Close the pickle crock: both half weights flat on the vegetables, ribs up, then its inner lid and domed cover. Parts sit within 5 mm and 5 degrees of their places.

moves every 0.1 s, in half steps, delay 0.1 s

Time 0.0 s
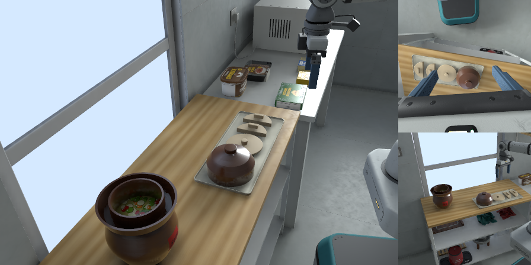C534 R575612482500600500484500401110e667558476

hold
B500500504
B502500515
B503500532
R498500499 B505500550
B506500567
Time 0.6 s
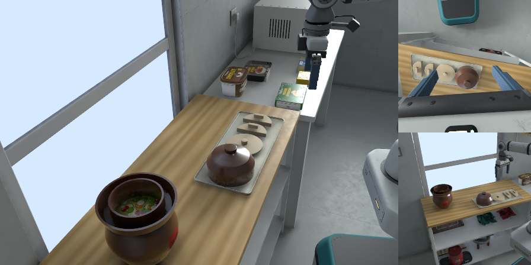C534 R574612479500600500486500401110e667558476

R500500497 B508501582
B508501593
R501500498 B509502601
B509502604
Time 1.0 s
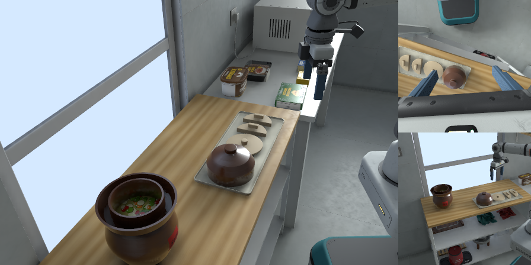C534 R572612464500600500501500400110e664558475

B509502603
B509503597
B508503584
B503502569
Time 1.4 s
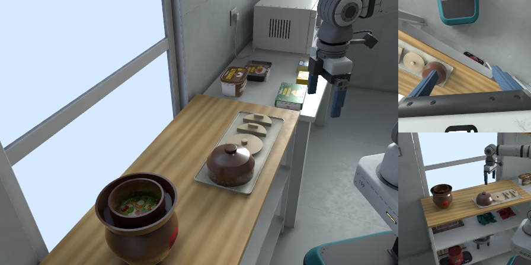C534 R573612441500600500522500403110e660558472

R504496508 B502504550
R498500499 B501506530
B503505523
B510506527
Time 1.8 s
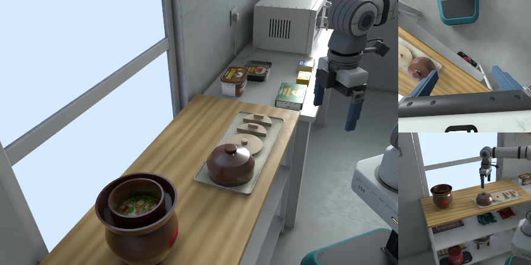C534 R575613430500600500534500406110e658558471

B520506535
B530505542
B538505550
B545505561
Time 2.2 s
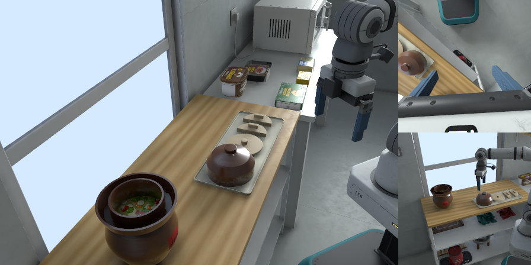C534 R573612418500600500543500410110e652558466

B548504569
R500500500 B551505578
B552506583
B551506583
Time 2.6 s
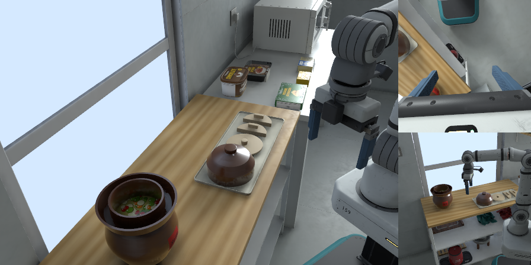C534 R565612393500600500557500418110e635558454

B548508581
B544509571
B537510559
B530511544
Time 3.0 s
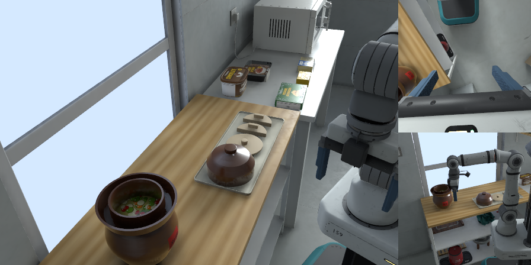C534 R564612365500600500573500432110e620558439

B522513526
R500500500 B513514508
R498498506
hold
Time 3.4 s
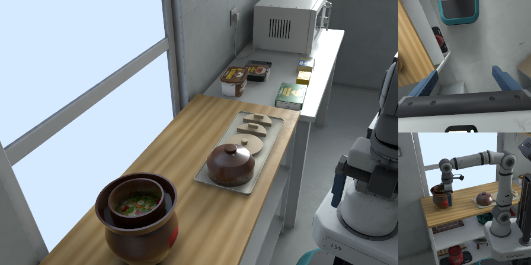C534 R567612352500600500580500440110e614558432

hold
hold
R487506511500500500460 B500500500
R472514524500502500460
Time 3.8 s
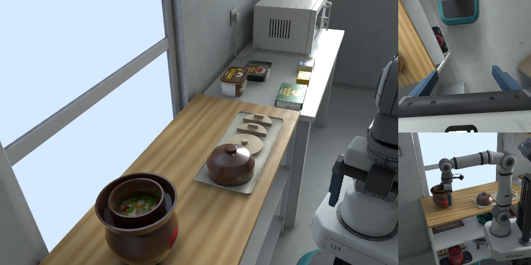C534 R566612352500600500580500440110e614558432

R454522543500506500460
R438530554500512500460
R433534565500518500460
R432536572502520501460
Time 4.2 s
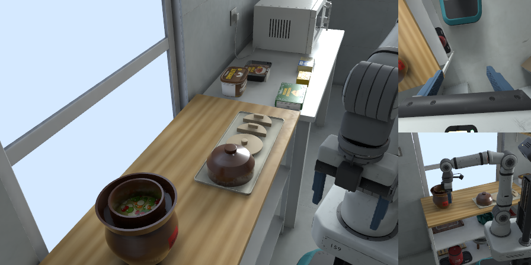C534 R557617361500600500577500436083e615558433

R433538575502522501462
R433538578502522501500
R437538583502522501500
R440538585502524501500
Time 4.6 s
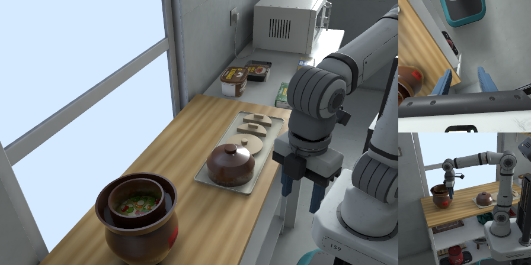C534 R542625376501600500566499425047e616558432

R443540587502524501500
R448538588502522501500
R453538592502522501500
R454536593502522501500
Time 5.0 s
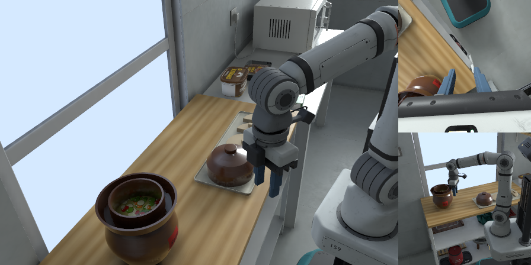C534 R530633395501600500552499415036e614558430

R457538595502522501500
R463536597502522501500
R467536600502522501500
R469536599502522501500
